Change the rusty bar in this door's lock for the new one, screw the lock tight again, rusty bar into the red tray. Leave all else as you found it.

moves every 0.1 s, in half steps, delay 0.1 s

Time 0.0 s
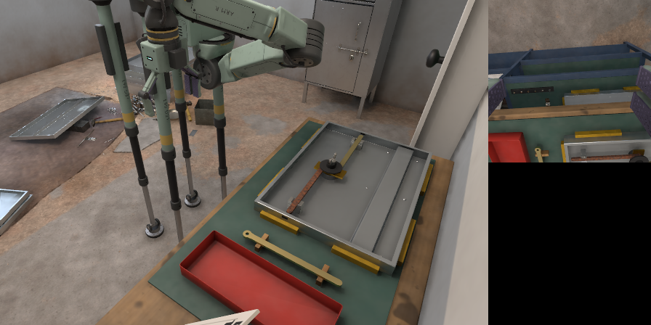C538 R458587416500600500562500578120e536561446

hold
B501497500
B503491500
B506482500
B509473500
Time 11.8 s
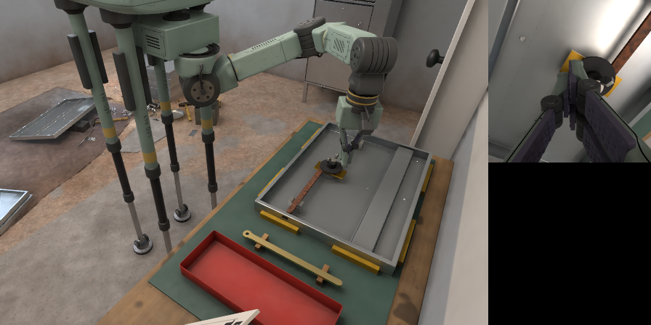C538 R562613405500600500400500509000e550569492

R491500551500506500500
R484500544500506500500
R470500526
R457500506502504500500
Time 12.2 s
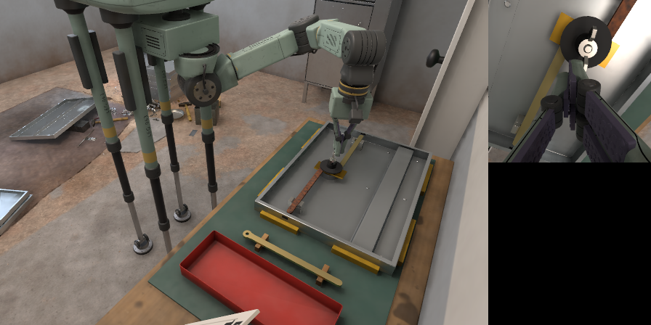C538 R560613413500600499401501512000e548570500

R455500488502506500500
R460500479500506500500
R467500473500506502500
R473500476500506502500
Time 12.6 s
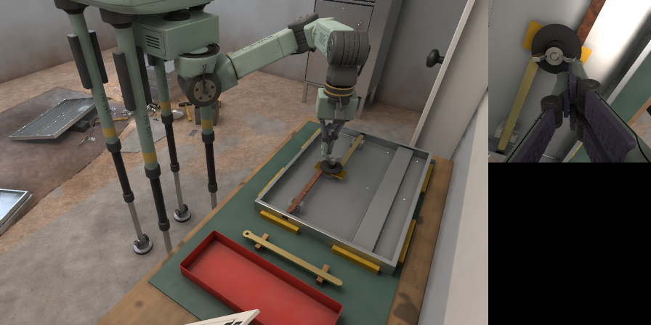C538 R551613410501600500401501516000e548568499

R484500484
hold
hold
R500500500
R501500496
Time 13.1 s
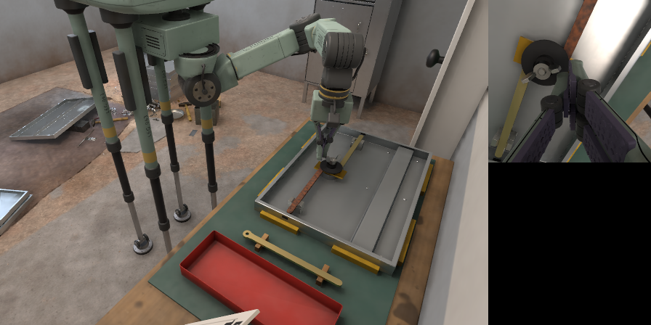C538 R548613408500600500402500517000e548568497

R500500482500502500500
R502500466500504500500
R506500456500506500500
R514498455500506500500
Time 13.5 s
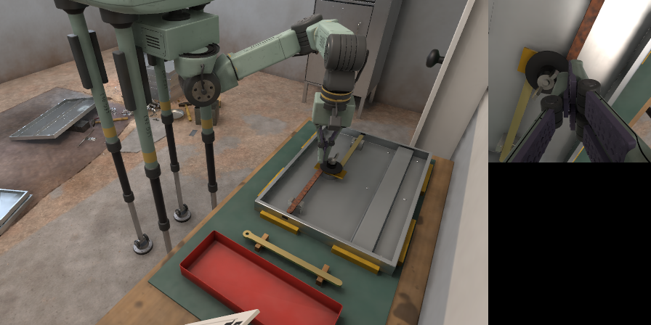C538 R549613402500600500402500520000e550568491

R524500459500506500500
R533500466500506500500
R546500484
R554500507498504498500
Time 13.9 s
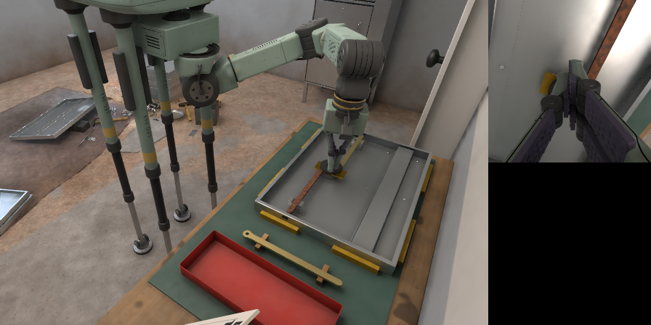C538 R554613396499600501403499523000e551568485

R542500530498506498500
R525500544500506500500
R513500552500506500500
R509500556500506500500
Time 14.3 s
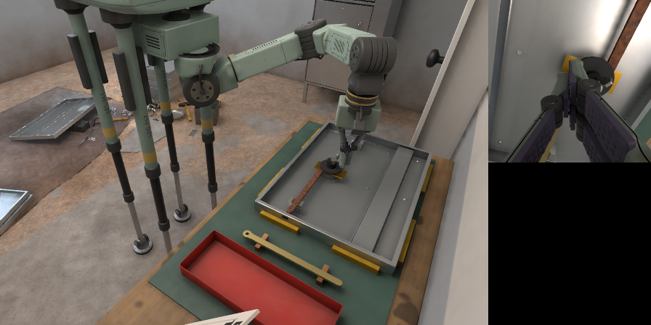C538 R562613403500600500404500527000e550570491

R501498551500506500500
R492498545500506500500
R475500533502504500500
R460500515502504500500
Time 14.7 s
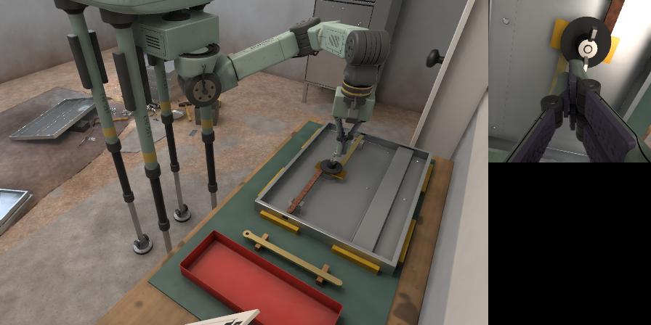C538 R561613412500600499405500531000e549571499

R454500498502506500500
R455500488500506500500
R462500481500506500500
R469500476500506502500
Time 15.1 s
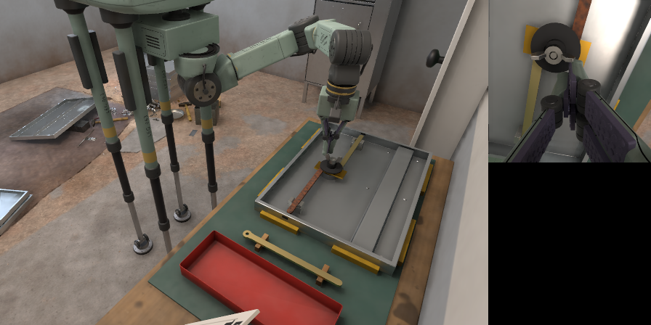C538 R552613411501600500406501534000e548570500

R478500469500506502500
R489500462500506500500
R498500455500506500500
R506500452500506500500
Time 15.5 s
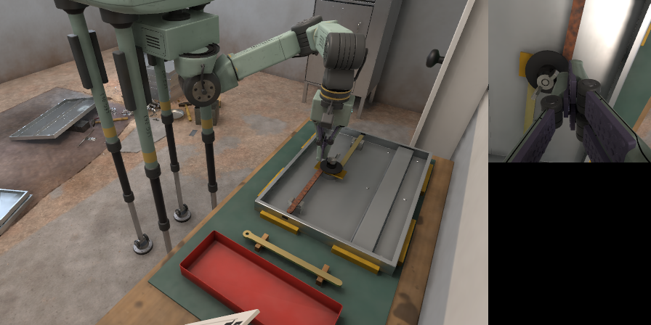C538 R549613405500600500408500538000e549569495

R516500456500504500500
R525500461498504500500
R544500475498506500500
R555500495500506500500
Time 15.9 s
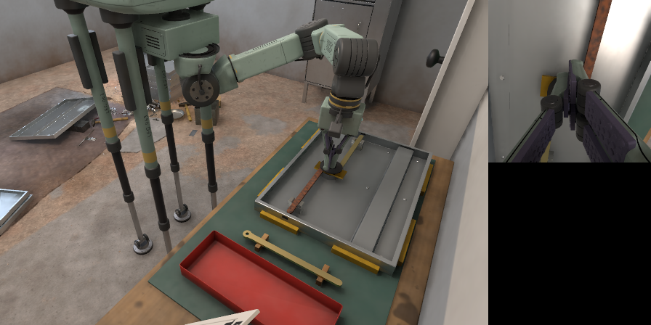C538 R553613396500600500409500542000e551569484

R548500520500506500500
R531500538500506498500
R522500549498504498500
R520498551500506498500
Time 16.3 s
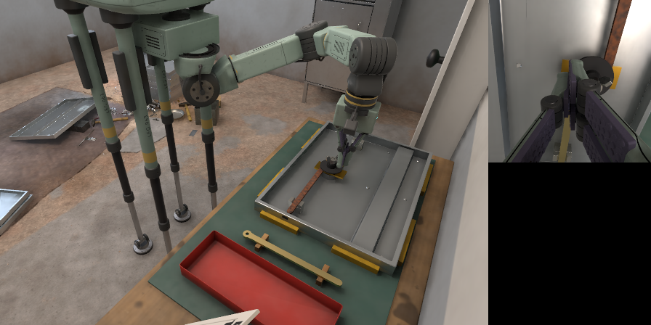C538 R560613401500600500411500545000e551571487

R514498550500506500500
R502500549500506500500
R481502538500504500500
R463500521502506500500
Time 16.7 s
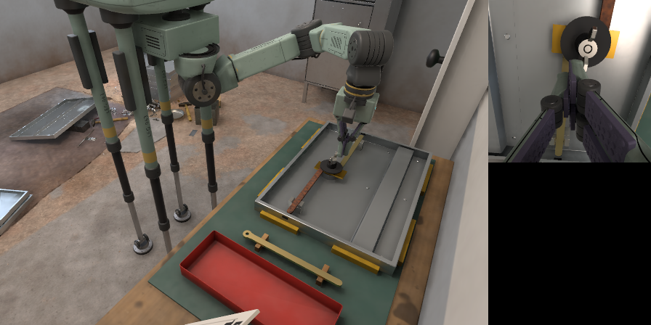C538 R562612411500600499412501548000e550572497

R455500506502506500500
R456498496502506500500
R459498489500506502500
R464500483500506502500
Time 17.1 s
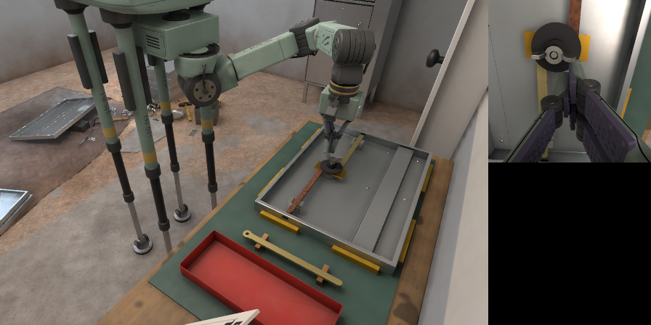C538 R553612411501600500415500552000e549571499

R473500474500506502500
R482500465
R488500456500504500500
R494496457500506500500
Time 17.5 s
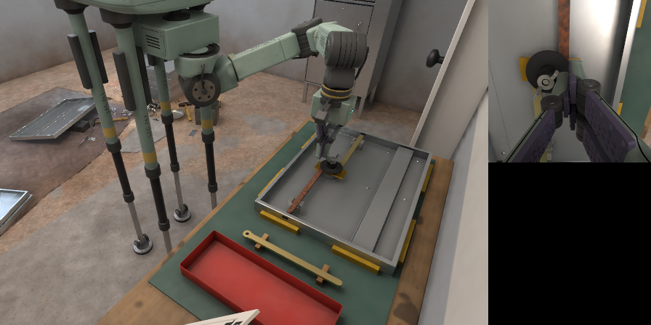C538 R549612406500600500416500554000e550571495

R497478473
R503464492500502500534
R527472512498508500500
R548492520498514500500
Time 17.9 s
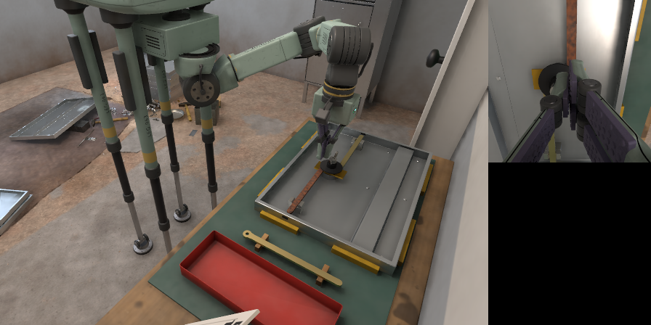C538 R549607402500600500418500557001e550568489

R542504520500510500500
hold
hold
hold
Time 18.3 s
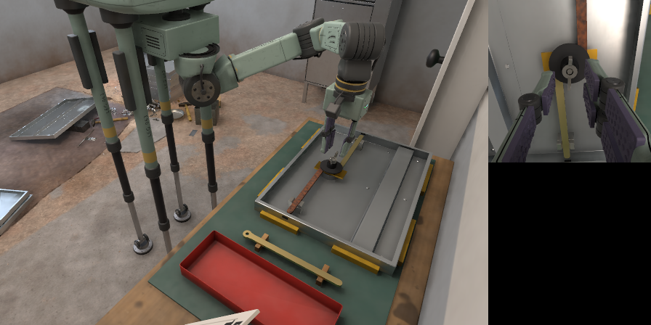C538 R555607405500600500421500562034e550570492

R500508500500502500500
R500516500500504500500
R502526500500506500500
R502530498
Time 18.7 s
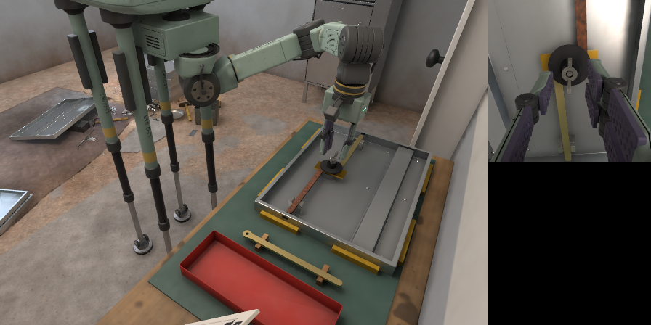C538 R555610405500600500422500563034e550571492

R500524500500504500500
R500516500
hold
hold
